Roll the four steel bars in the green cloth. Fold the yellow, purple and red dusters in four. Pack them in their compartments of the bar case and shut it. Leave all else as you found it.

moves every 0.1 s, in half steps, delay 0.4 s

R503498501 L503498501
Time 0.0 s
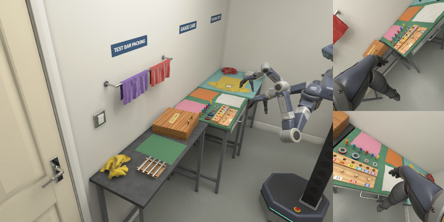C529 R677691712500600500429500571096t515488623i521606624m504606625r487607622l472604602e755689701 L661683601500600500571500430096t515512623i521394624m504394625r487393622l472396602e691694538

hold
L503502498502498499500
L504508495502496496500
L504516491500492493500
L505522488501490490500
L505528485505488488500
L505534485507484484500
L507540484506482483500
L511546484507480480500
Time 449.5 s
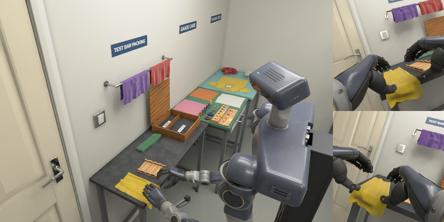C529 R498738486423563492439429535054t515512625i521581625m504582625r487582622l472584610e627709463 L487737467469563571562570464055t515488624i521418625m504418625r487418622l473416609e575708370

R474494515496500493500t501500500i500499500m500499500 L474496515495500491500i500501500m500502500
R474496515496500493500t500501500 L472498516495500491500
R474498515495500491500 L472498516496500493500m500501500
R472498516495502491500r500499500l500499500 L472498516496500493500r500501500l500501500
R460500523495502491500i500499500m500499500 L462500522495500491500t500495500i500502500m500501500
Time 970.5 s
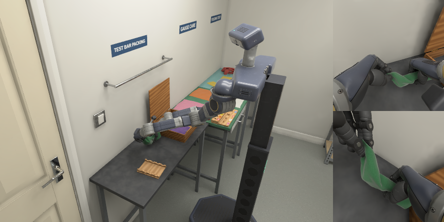C529 R477750601492599489412498548006t515527624i522549625m505546625r487548622l472561609e583684601 L465728578522586546589502454000t514457624i523446627m504451625r488453621l472451609e552675553

R503480498503500498500t502521494i497486494m501495497 L503488498
R503480498503502498500t503524493i499485493m501494496 L503490498
R502480499503500498500t503526492i501484493 L503490498
R502480499505500497500m501494496 L503488498
R502482499 L503488498
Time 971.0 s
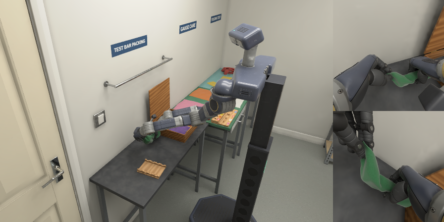C529 R477746601493600493412497548007t514525624i520549625m504546625r487548622l472562609e582684601 L465725578522586546589502454000t514457624i523446627m504451625r488453621l472451609e552674554

R502482499503500498500 L502490499
R503486501 L502492499
R502486499502500499500 L503494498
hold
L504496500
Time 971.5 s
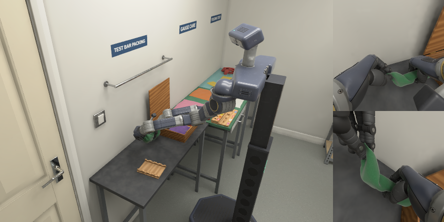C529 R477742601495600497412497548006t515526624i520549625m505546625r487548622l472562609e582683600 L465723577522586546589502454000t514457624i523446627m504451625r488453621l472451609e552674554

hold
hold
R503480501 L503484501501502502500
R504464500 L504468500
R504450500 L504454500499502503500e495484512
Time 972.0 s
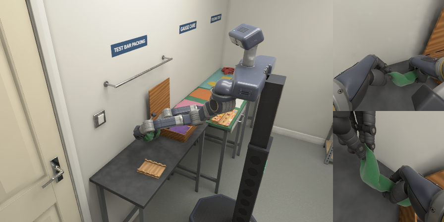C529 R477741601496600498412498548006t515526624i520549625m506546625r487548622l472562609e581683600 L465722577522586546589502454000t514457624i523446627m504451625r488453621l472451609e552674554

R506444503500498500500 L508448502e497482515
R510438513501498502500 L513444511e506484518
R519440524501500502500 L519442521501500502500e514486520
R526448536502500503500 L527450535502500503500e525488518
R530460547502500503500 L532462546502500503500e533490517
